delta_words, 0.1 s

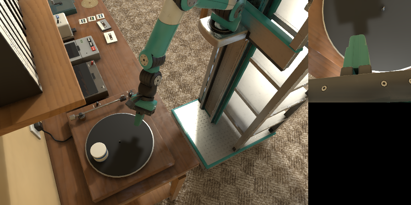R -61 794 420, -27 74 -61, -92 0 40, 0. Camera 1752, 0 84 54, 100 0 0

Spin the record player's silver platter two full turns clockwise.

R left 17 up 27 away 32 tipaway 0 open 1
